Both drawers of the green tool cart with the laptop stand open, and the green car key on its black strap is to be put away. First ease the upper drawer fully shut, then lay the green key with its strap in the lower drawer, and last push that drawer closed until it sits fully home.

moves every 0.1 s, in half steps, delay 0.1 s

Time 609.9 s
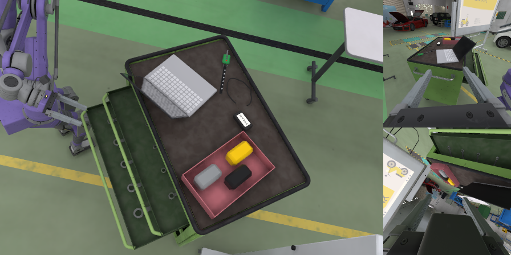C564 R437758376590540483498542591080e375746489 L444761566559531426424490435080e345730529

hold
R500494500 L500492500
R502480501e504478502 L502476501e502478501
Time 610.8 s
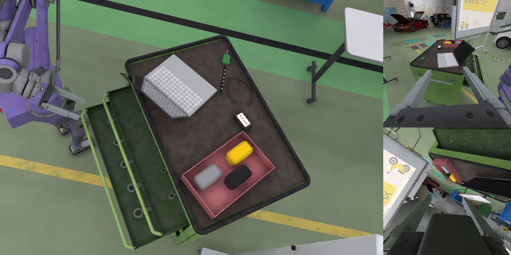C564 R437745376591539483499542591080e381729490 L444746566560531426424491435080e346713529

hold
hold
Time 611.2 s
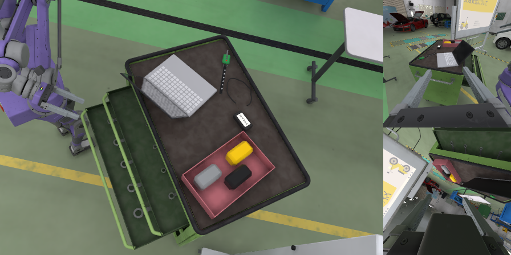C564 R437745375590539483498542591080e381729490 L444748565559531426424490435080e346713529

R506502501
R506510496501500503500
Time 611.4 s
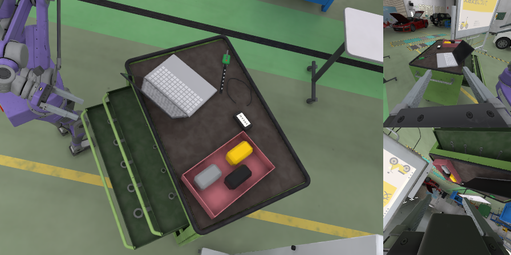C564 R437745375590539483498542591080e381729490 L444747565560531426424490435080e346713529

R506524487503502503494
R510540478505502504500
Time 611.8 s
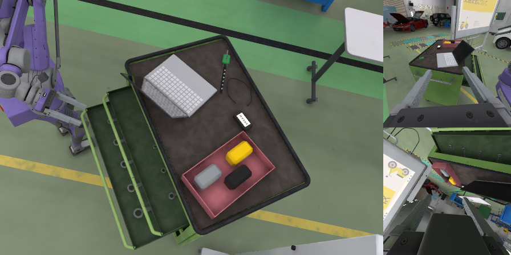C564 R439752372589542484498539592073e379726487 L444747565559531426424490435080e346713529

R524584460509506510493
R524590456509506508500
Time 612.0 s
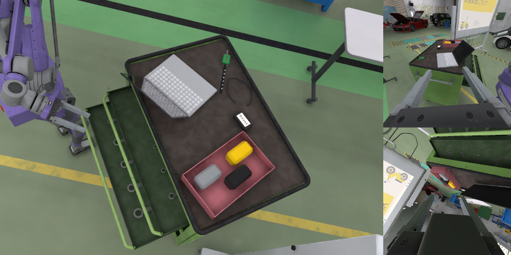C564 R442760368588545484499536593061e376722482 L444747566559531426424490435080e346713529

R523592453511504509493
R524594454510504511500
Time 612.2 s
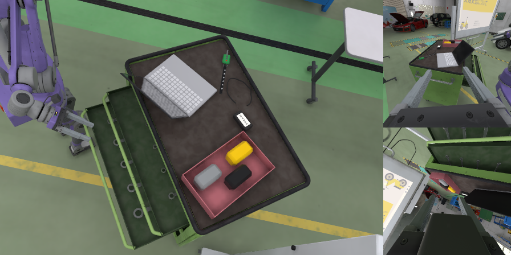C564 R445773362585550484499532595053e375714469 L444747566559531426424490435080e346713529

R527594453510506513493
R526594455510506511500
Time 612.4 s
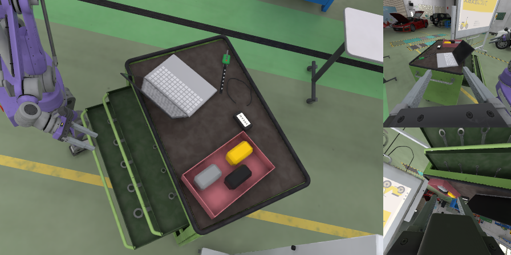C564 R448784356583554485500528596046e377710456 L444747566559531426424490435080e346713529

R524592454510506511492
R524594454510506511500
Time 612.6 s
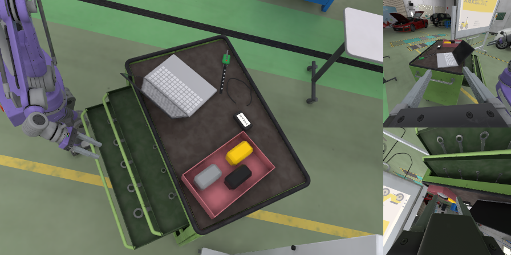C564 R450792353581556485500525597040e378708449 L444747566559531426424490435080e346713529

R524594454510504511493
R524594456510504511500
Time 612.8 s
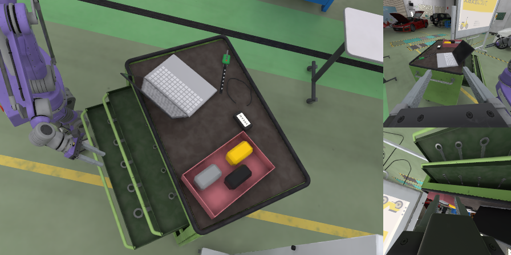C564 R453802347579560486502521598032e383707435 L444747566559531426424490435080e346713529

R524592456510506511493
R524592454510506511500
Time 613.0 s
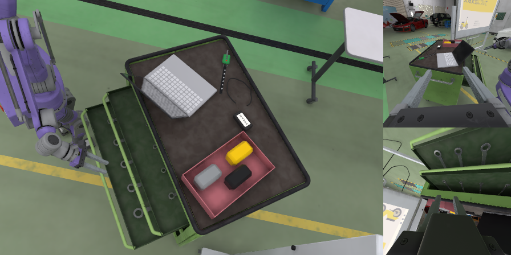C564 R457816341576564487503516599024e390710414 L444747566559531426424490435080e346713529

R526594455510504513493
R526594455510504513500
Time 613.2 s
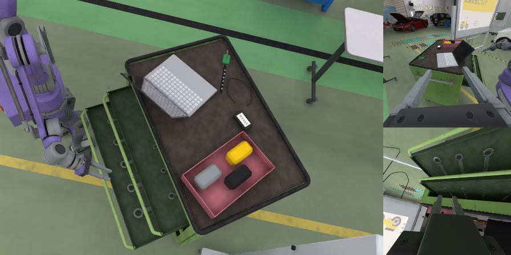C564 R460826336573568488504513599017e396714402 L444747566559531426424490435080e346713529

R524592456510504511493
R524592456510504511500
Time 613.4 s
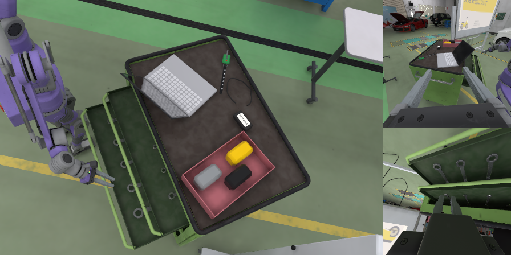C564 R462837331570571490505509599010e401721392 L444747566559531426424490435080e346713529

R527592457510506511496
R536588463509506508500
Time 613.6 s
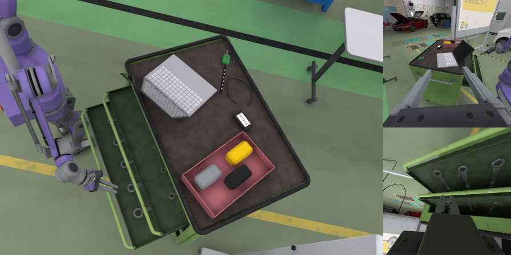C564 R465844327567573491506506600004e403724387 L444747566559531426424490435080e346713529

R546580474508504508495
R562564492506502507500
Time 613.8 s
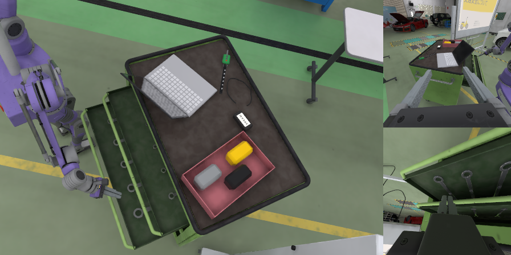C564 R469854323565575493508503600000e408732380 L444747565559531426424490435080e346713529

R571544507504502506500
R566524518
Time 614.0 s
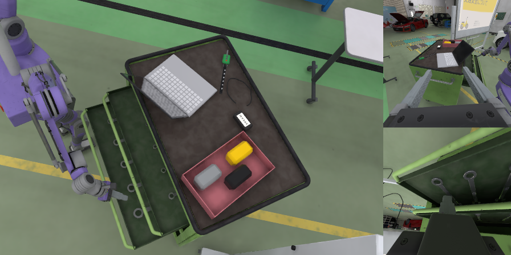C564 R477861323563577494509501600000e413738377 L444747565559531426424490435080e346713529

R558512523
R550504522501498498500
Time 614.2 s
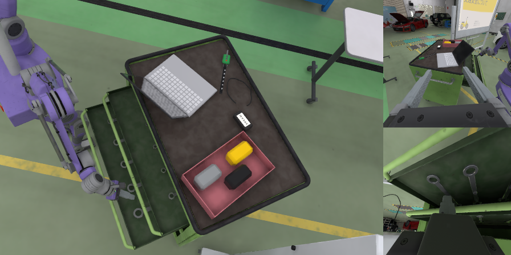C564 R485863326562578494509500600000e419742378 L444747566559531426424490435080e346713529

R545500522
R554498526500496496500
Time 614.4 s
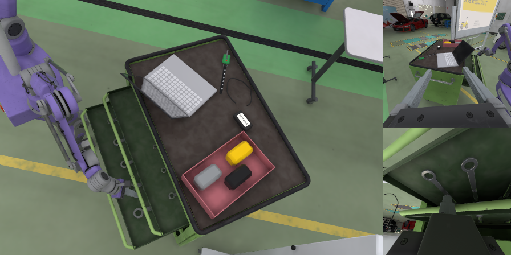C564 R488863328563578495509500600000e421742379 L444747566559531426424490435080e346713529

R567496531499492493500
R574496536501490494500
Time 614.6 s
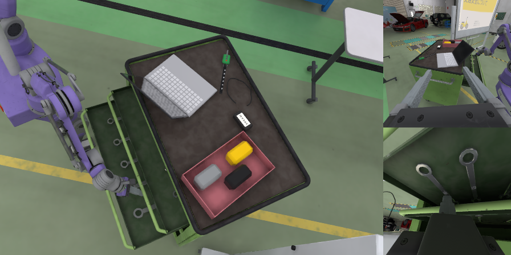C564 R495863330564577496507500600000e423743380 L444747565560531426424490435080e346713529

R574496536501492494500
R568496534501492494500
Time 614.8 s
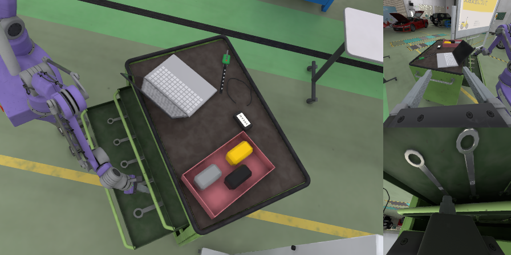C564 R505863335566575498503500600000e428745383 L444747565559531426424490435080e346713529

R561496531501492494500
R552496527501494494500
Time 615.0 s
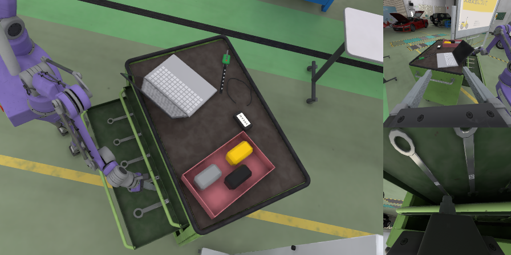C564 R511863338568574500500500600000e430746385 L444747565559531426424490435080e346713529

R541496522501494494500
R531496518
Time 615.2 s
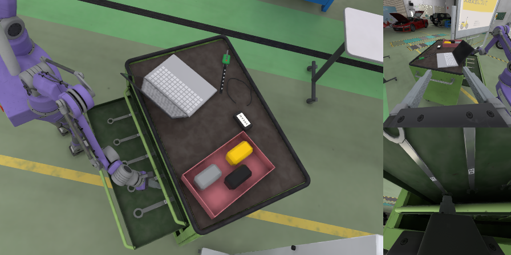C564 R516863340569572501498500600000e432747385 L444747565559531426424490435080e346713529

R524496515501496498500
R519496512
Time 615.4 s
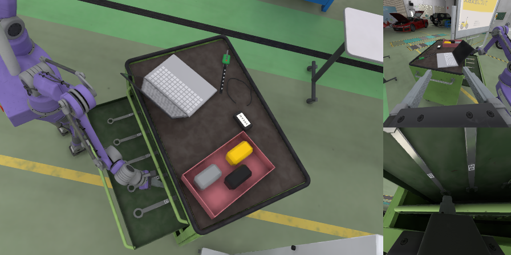C564 R518863341569572502497500600000e433748386 L444747565559531426424490435080e346713529

R515496511501498498500
R511496509
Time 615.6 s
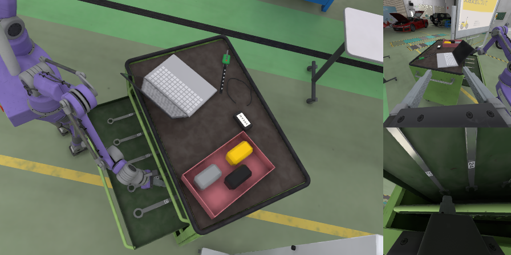C564 R520863342570572502497500600000e434748386 L444747565559531426424490435080e346713529

R508496508501498498500
R508496508
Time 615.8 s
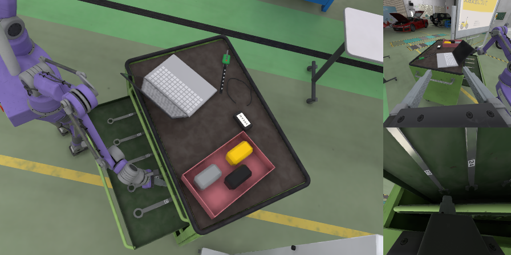C564 R521863342570572502496500600000e434748387 L444747565559531426424490435080e346713529

R508496508
R508496508
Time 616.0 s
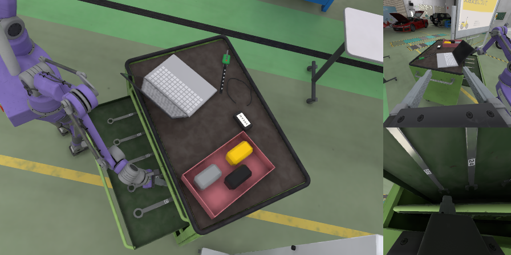C564 R522863343570571503496500600000e434749387 L444747565559531426424490435080e346713529

R509496508
R511496509
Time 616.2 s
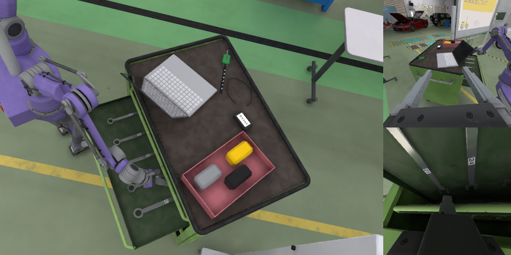C564 R522863343570571503496500600000e434749387 L444747565559531426424490435080e346713529

R513496510
R513496510
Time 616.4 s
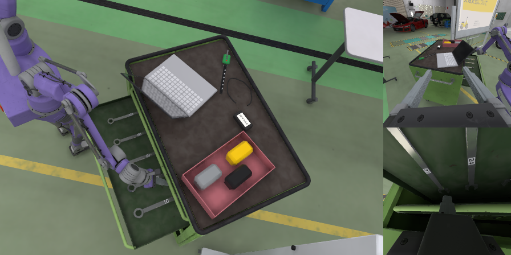C564 R523863343570571503496500600000e435749387 L444747565559531426424490435080e346713529

hold
hold
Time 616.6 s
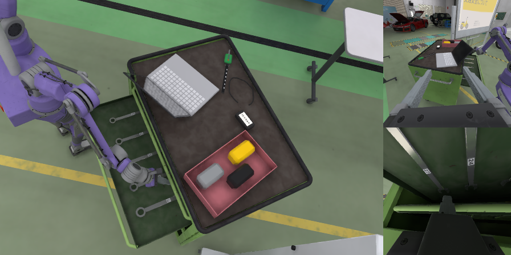C564 R524863344570571503496500600000e435749388 L445747566559531426424490435080e346713529

hold
hold
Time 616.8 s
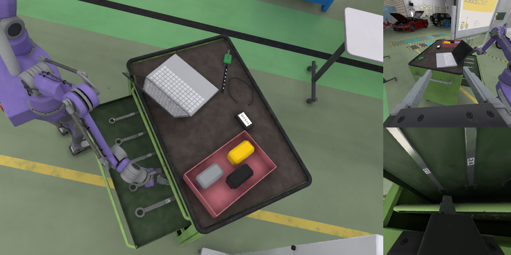C564 R524863344570571503496500600000e435749388 L444747565559531426424490435080e346713529

hold
R500496500
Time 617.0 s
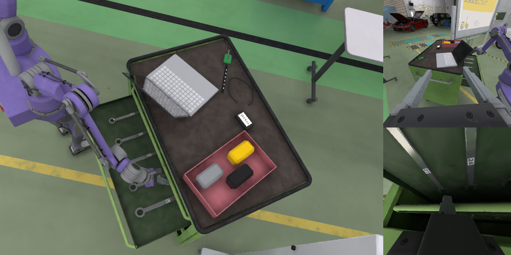C564 R524863344570571503496500600000e435749388 L444747565559531426424490435080e346713529

R491492496501500498500
R476486490
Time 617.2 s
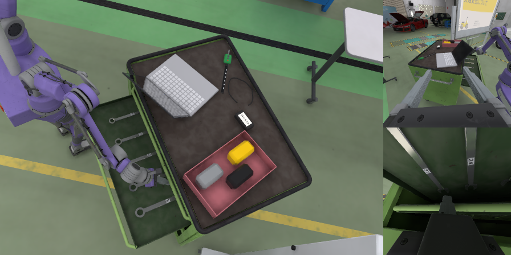C564 R523863344570571503496500600000e435749387 L444747565559531426424490435080e346713529

R459472484496498500500
R449460482488496503510
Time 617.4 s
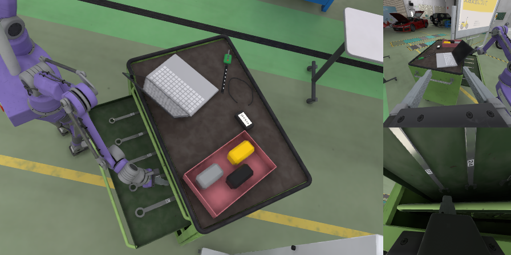C564 R520861343570571503495501600000e434748387 L444747566559531426424490435080e346713529

R455440489479494508507
R469424502471492511509
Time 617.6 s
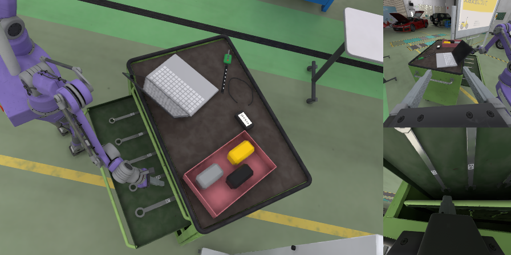C564 R514853341568573499493509599000e428739390 L444747565559531426424490435080e346713529

R476414509467488512500
R481410514465486511508
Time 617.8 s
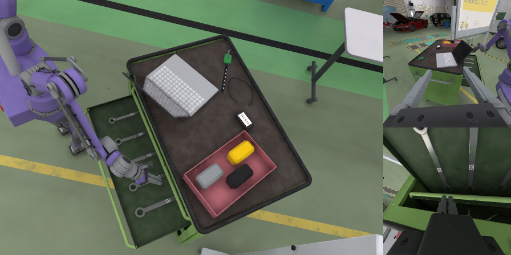C564 R511846341566575493489518598004e426734393 L444747565559531426424490435080e346713529

R487408516467486510500
R491404520469484511504
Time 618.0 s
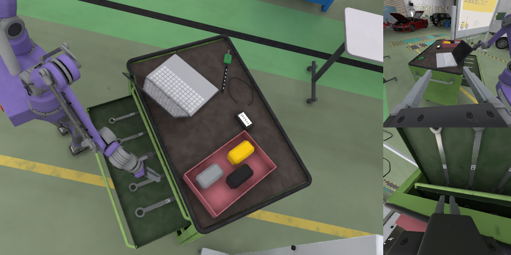C564 R509834343562577486481533593012e418723404 L444747566559531426424490435080e346713529

R498400525469480511500
R502400529470480509504
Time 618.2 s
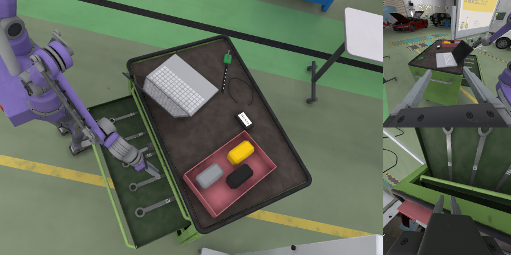C564 R509822346560578481472542586016e411717412 L444747565559531426424490435080e346713529

R507400534472478510500
R513400536476476511504
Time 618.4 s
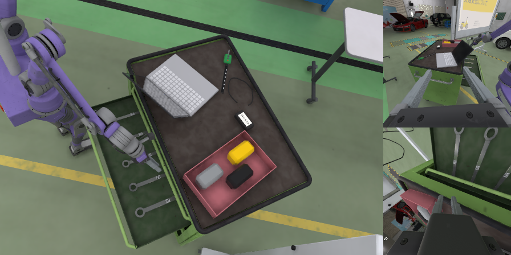C564 R509811350559578478464550579020e405713419 L444747566559531426424490435080e346713529

R519400541478476510500
R523402543479476508504
